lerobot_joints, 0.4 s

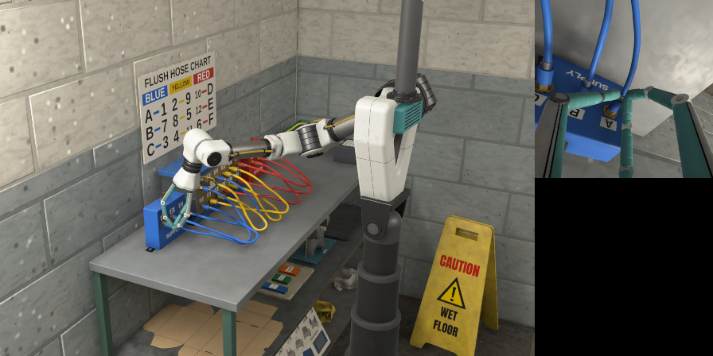R joints 58 6 -72 79 45 -80 -30, 656 119 90, 27 17 -95, -13 98 14, 5, tips 0 -12 198, 8 4 198, 1 5 195. Torso joints 498. Base. Camera -618 1538 1027, 50 -78 -38, -84 -55 1
{"j1.pos": 57.6, "j2.pos": 6.3, "j3.pos": -72.5, "j4.pos": 79.4, "j5.pos": 45.2, "j6.pos": -80.3, "j7.pos": -30.0, "grip.pos": 3, "thumb_x.pos": 0.0, "thumb_y.pos": -12.5, "thumb_z.pos": 197.9, "index_x.pos": 7.9, "index_y.pos": 4.2, "index_z.pos": 197.6, "middle_x.pos": 1.3, "middle_y.pos": 4.8, "middle_z.pos": 195.0, "t1.pos": 497.6, "forward.pos": 0.0, "left.pos": 0.0, "turn_left.pos": 0.0}

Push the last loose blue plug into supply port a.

{"j1.pos": 56.8, "j2.pos": 7.6, "j3.pos": -72.5, "j4.pos": 82.6, "j5.pos": 44.1, "j6.pos": -81.0, "j7.pos": -28.8, "grip.pos": 31, "thumb_x.pos": 0.0, "thumb_y.pos": -33.2, "thumb_z.pos": 200.0, "index_x.pos": 29.2, "index_y.pos": 16.3, "index_z.pos": 199.5, "middle_x.pos": -30.1, "middle_y.pos": 16.5, "middle_z.pos": 199.9, "t1.pos": 497.6, "forward.pos": 0.2, "left.pos": 0.0, "turn_left.pos": 0.0}
